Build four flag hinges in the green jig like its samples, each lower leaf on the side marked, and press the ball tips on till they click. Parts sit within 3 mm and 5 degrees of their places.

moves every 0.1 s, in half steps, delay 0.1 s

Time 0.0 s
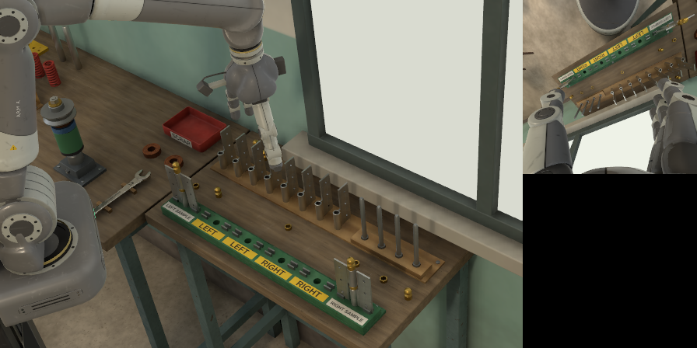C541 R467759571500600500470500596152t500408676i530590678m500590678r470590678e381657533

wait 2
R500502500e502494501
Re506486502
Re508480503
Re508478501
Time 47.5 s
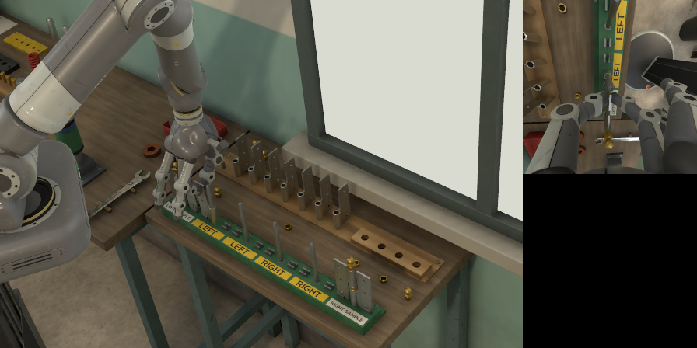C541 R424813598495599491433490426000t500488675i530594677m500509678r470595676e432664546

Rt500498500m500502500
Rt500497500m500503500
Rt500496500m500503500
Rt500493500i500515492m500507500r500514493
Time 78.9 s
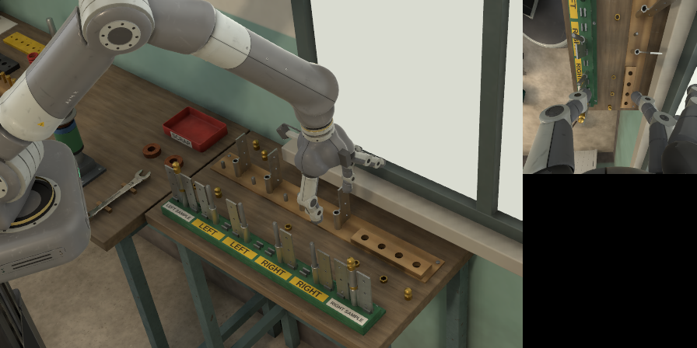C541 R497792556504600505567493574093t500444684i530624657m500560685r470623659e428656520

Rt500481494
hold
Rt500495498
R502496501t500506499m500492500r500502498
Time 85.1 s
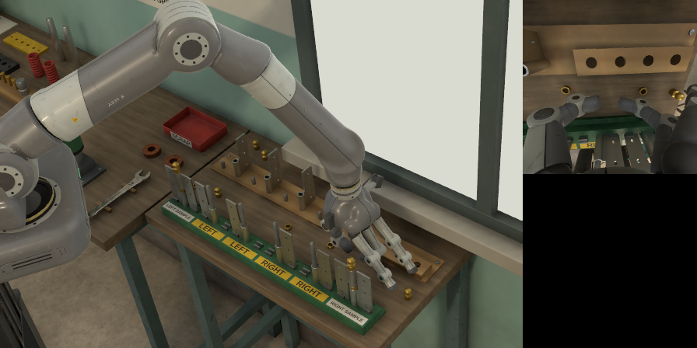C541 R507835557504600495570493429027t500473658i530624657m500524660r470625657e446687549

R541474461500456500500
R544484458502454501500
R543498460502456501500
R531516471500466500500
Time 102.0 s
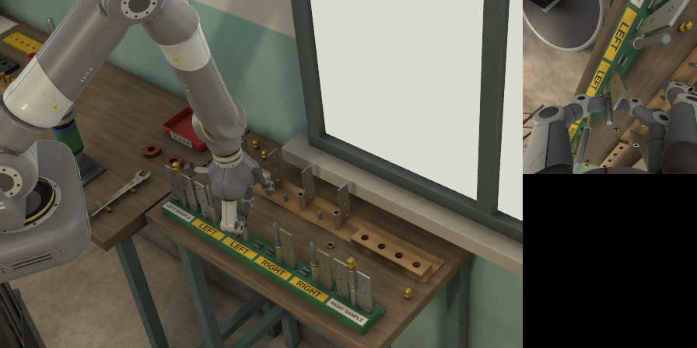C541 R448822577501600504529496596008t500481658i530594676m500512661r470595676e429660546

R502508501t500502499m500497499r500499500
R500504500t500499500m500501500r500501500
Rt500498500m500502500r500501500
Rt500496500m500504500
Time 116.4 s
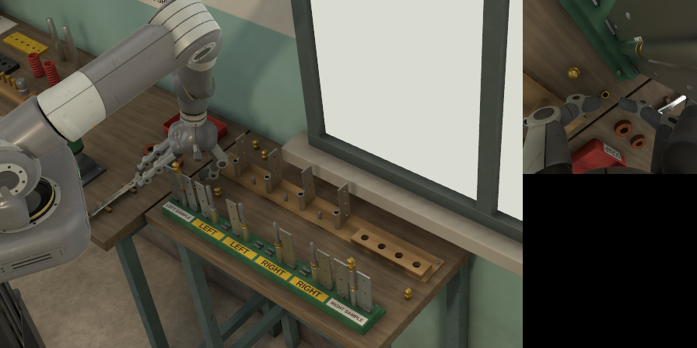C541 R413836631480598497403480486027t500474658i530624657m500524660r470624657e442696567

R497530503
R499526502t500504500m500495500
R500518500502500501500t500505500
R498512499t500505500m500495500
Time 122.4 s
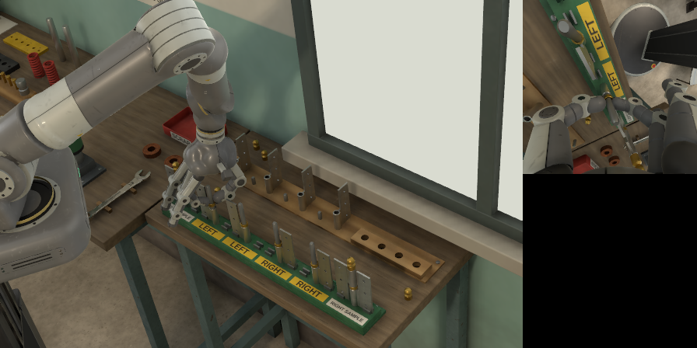C541 R429823593483598491410481462008t500481658i530596676m500512661r470595677e445679536

Rt500499500i500501500m500501500
Rt500497500i500501500m500502500
Rt500496500m500504500
Rt500495500m500505500
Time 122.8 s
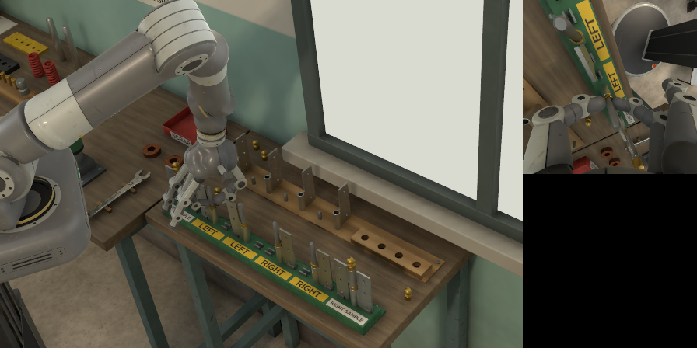C541 R429824593483598491410481462010t500480658i530596676m500514661r470595677e445680536

Rt500493500i500514492m500510500r500515492
Rt500496500i500521487m500508499r500522487
Ri500520487r500522486
Ri500514490r500515489
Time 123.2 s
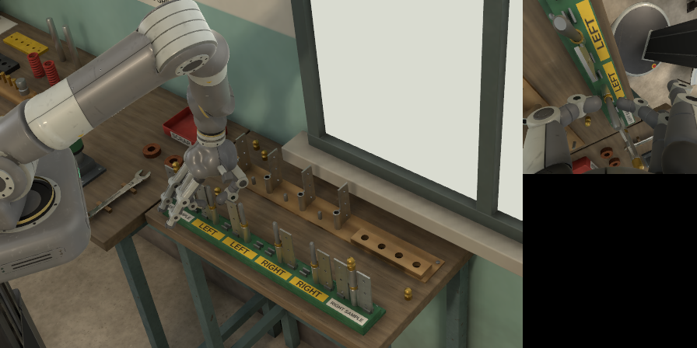C541 R429824593483598491410481462024t500474658i530608670m500522661r470607670e445680536

R500496500i500509492r500510492
R500478500i500506495
R501454498i500503497
R501428498501500498500i500505496r500502498
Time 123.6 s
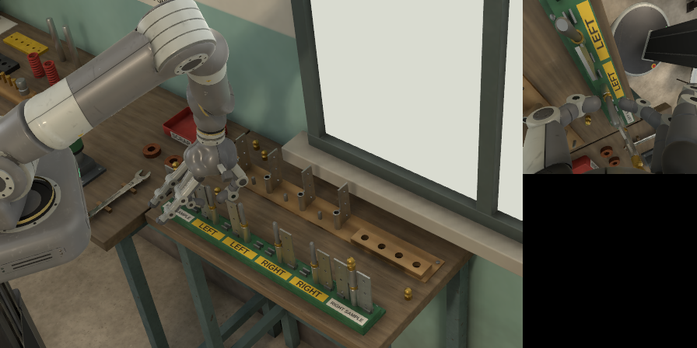C541 R429822593483598491410481462027t500474658i530621660m500524660r470623659e444678535

R501410503501500496500i500503497
R507404509503500491500
R515410518507500486500e450436472
R529430533507500486500e465458486
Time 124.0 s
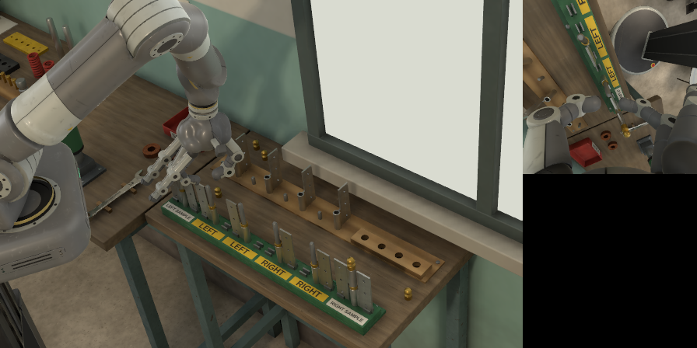C541 R430803594487599493409486461027t500474658i530624657m500524660r470625657e435664530

R542456544506500487500
R543488547506500489500
R533514539505500491500
R520520522
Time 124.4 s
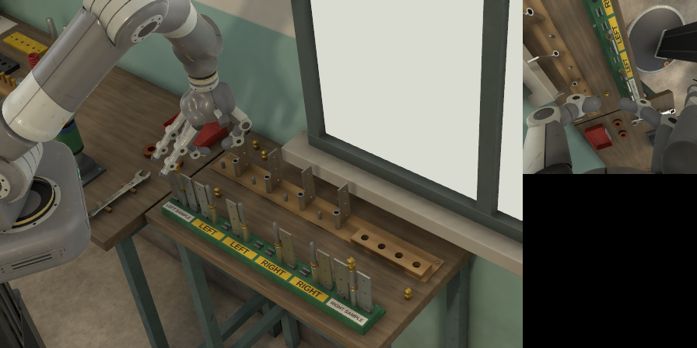C541 R438793603497600498408497461027t500474658i530625657m500524660r470625657e431659530

R509514510
R503508503
R500502500501500498500
hold
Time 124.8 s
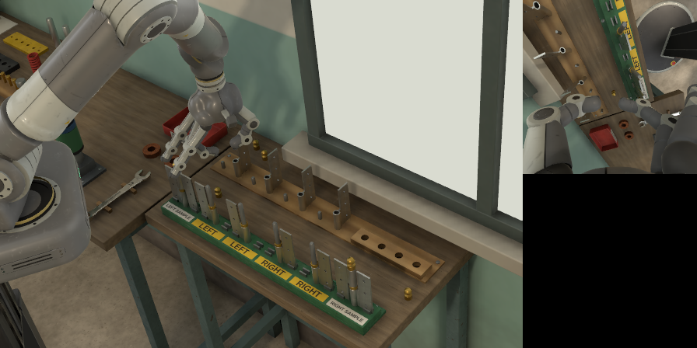C541 R441796606499600499408499461027t500474658i530625657m500524660r470625657e433662533

R500500500
hold
hold
Rt500499501m500501501
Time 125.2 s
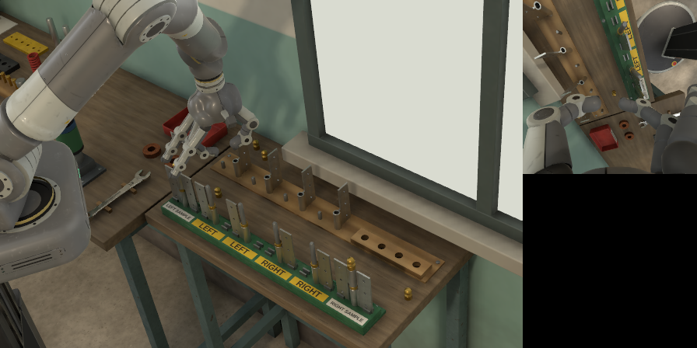C541 R441796606500600500408500461027t500474658i530625657m500524660r470625657e433661533

Rt500491509m500509508
Rt500471519m500530518
Rt500447519m500546518
Rt500446510m500550510
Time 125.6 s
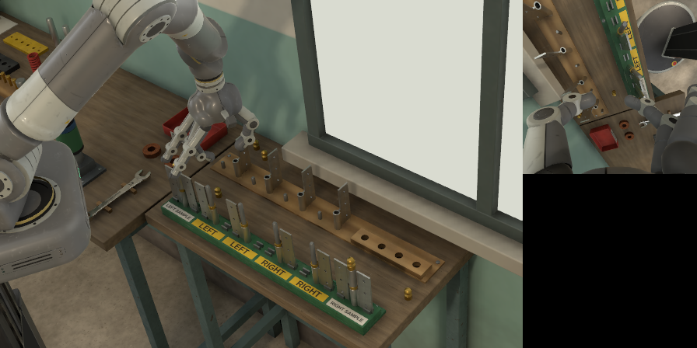C541 R441796606500600500408500461063t500457672i530625657m500543674r470625657e433661533

Rt500462500m500533501
Rt500480496m500521497
hold
hold
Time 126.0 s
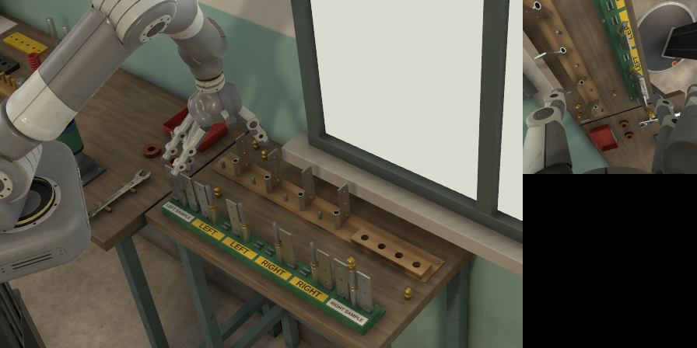C541 R441796606500600500408500461152t500410677i530625657m500587679r470625657e433661533

R499496502t500503500m500495500
R501492504t500511500m500488500
R501490509502502501500m500489500
R501490511t500510499m500490499
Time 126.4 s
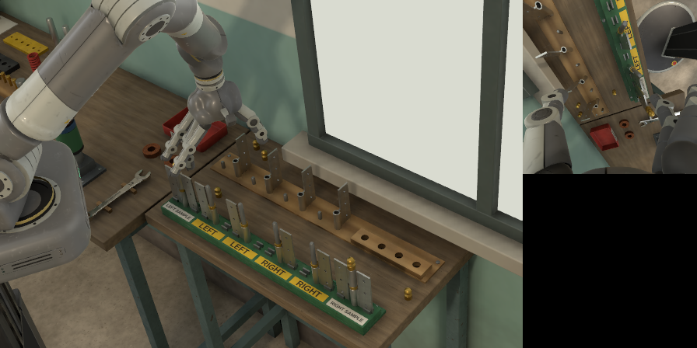C541 R441795607500600500408500461142t500416677i530625657m500581679r470625657e432661533

R502492513502506501500t500508499m500489499
R501492515502508501500t500507499m500489499
R501492515503510503500t500506499m500488500
R501494515505510504500t500507500m500487501
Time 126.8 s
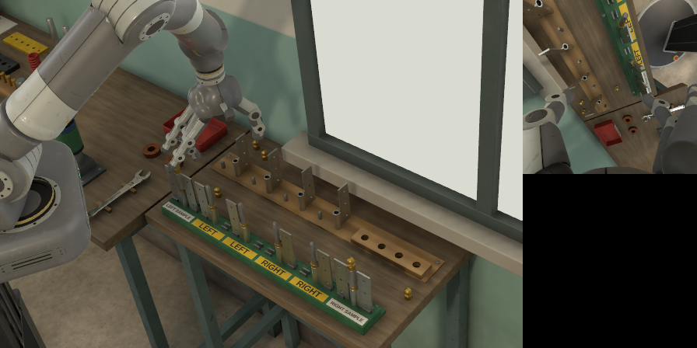C541 R441793610499600502406500466119t500425676i530625657m500567678r470625657e432661534

R504494514506512502500t500507500m500487501
R503494516504514501500t500508500m500488500
R500494517506514502500t500509500m500489500
R500494519506516502500t500509500m500488500
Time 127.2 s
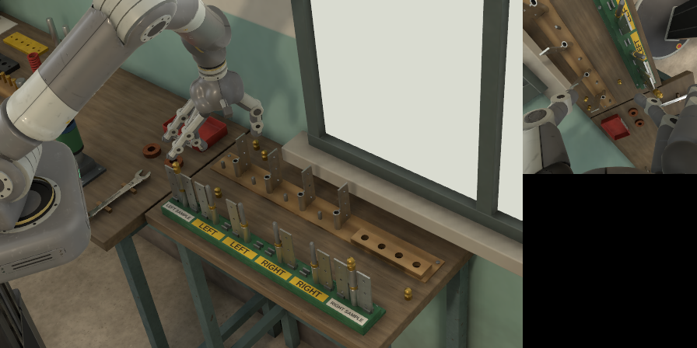C541 R442792614498600505403499475096t500433676i530625657m500552678r470625657e433661533

R502494518506516502500t500510500m500488500
R502496520508516503500t500510500m500488500
R501496522508518503500t500510500m500488500
R504496520506518500500t500510500m500488500
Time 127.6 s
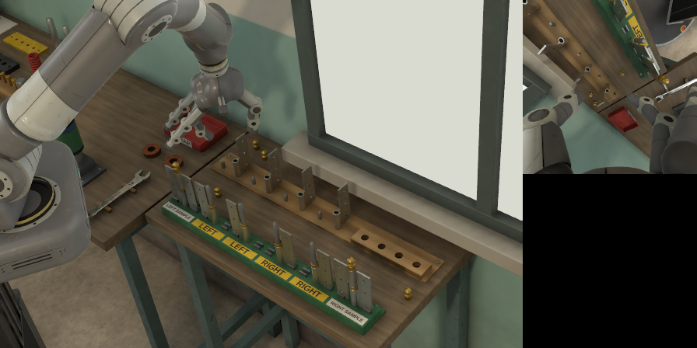C541 R442791618497599511401498488071t500444676i530625657m500538678r470625657e433662534

R504498520506516500500t500511500m500487500
R501498522508516503500t500512500m500488500
R500498519508516503500t500512500m500494500
R502500520506516500500t500512500m500495500
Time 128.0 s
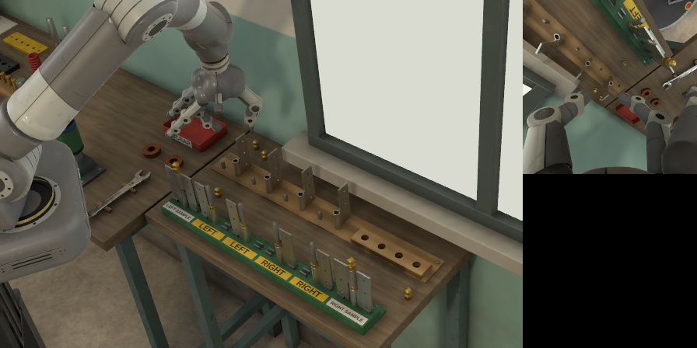C541 R442790623497599516400497501045t500456676i530625657m500524678r470625657e433662535

R501500522507516498500t500512500
R501502522508516501500t500513500
R502502520508518501500t500513500
R502504520506518500500t500502499i500499501m500496498r500499501
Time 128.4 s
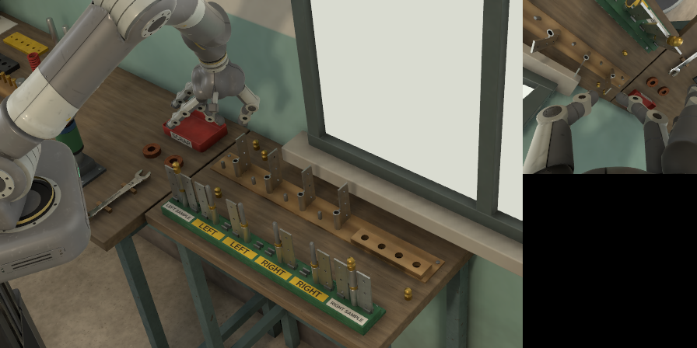C541 R443791628500598521401496514027t500470676i530625657m500521678r470625657e432661536

R499504521507516498500t500504498i500495504m500491497r500495504
R500506519507516498500t500502499i500500501m500499499r500500501
R500508517507516498500t500506499i500498502m500496499r500498502e497498514
R502508518507516498500t500509498i500494505m500492497r500494505e496498518
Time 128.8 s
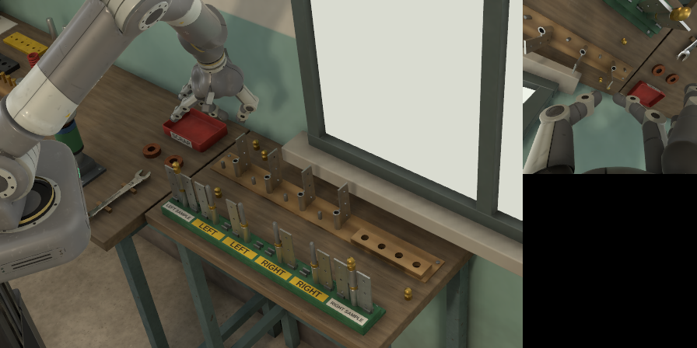C541 R443792633504597526404496527018t500475675i530622659m500516677r470622659e431660540

R502510520507516498500t500510497m500488495r500492506
R500512519507518498500t500499501i500503497m500507502r500504497
R499514516507518498500i500507494m500512504
R500514513507516498500
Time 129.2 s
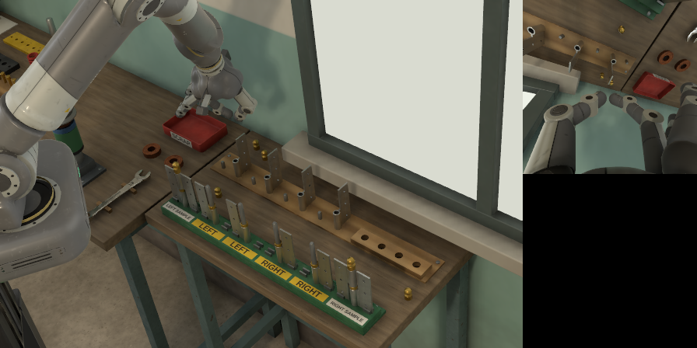C541 R443795637508595530408495540008t500481674i530620661m500512675r470621660e429660545

R502516511507514498500
R501516511506514496500t500499501
R499514508506514496500
R497514508505514498500
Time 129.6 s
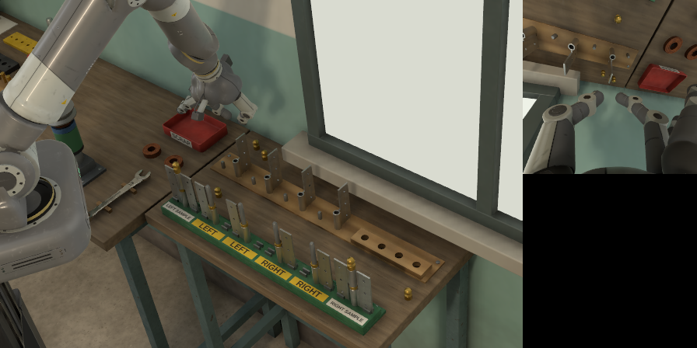C541 R444798640514593533414495550020t500477676i530625657m500520678r470624658e424658553

R500514506505514498500
R501514504503512497500
R499514504503512497500e467496539
R499514504503510497500e476502532
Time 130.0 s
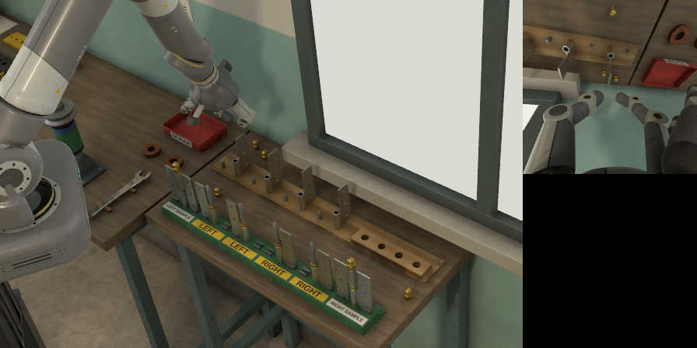C541 R443802641519592535419495558020t500477676i530625657m500520678r470624658e416655564

R499516502503510499500e493508519
R499518502503508499500e513514506
R499518502503506499500e522516499
R502516501503504499500e523516495
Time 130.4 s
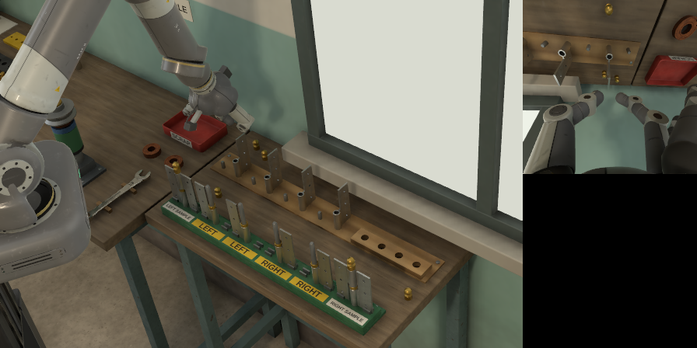C541 R443805642522591535423494563020t500477676i530625657m500520678r470624658e415657568

R502514501e520514496
R500512500500502500500e518514498
R500510500e514512496
R500508500e509508499
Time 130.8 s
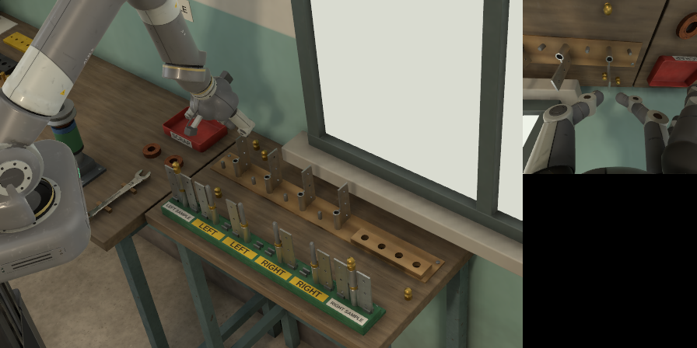C541 R444809642523591536424494565020t500477676i530625657m500520678r470624658e419660568

R498506499e506506500
R498506499e506506500
Re504504499
R502502501
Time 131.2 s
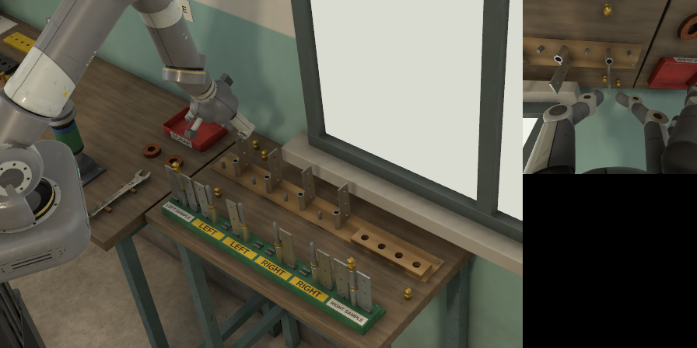C541 R443810642523591535424494565020t500477676i530625657m500520678r470624658e421662568

hold
hold
hold
R498518499
R500536500
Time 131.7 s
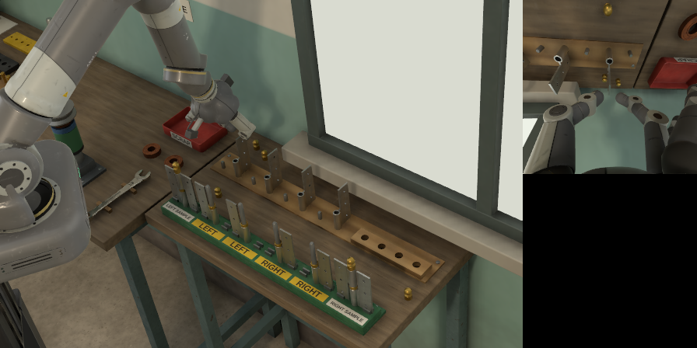C541 R444810642523591536424494565020t500477676i530625657m500520678r470624658e421662568

R502550501
R500558500
R498560499
R500558500t500504500m500496500
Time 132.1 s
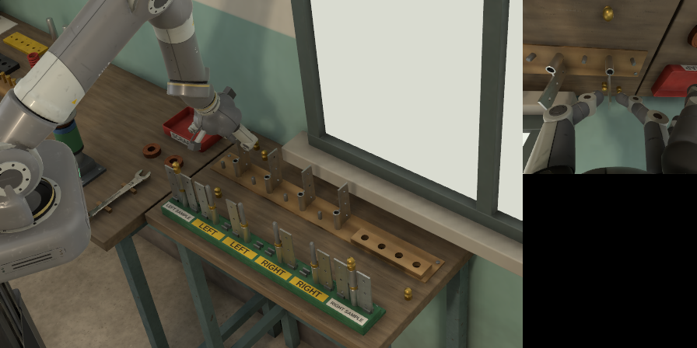C541 R443821642523591535424494565020t500477676i530625657m500520678r470624658e429672568

R502552501t500505500
R500546500t500505500m500496500
R500530500t500505500m500496500e514528503
R501514498502500501500t500505500m500496500e506514500
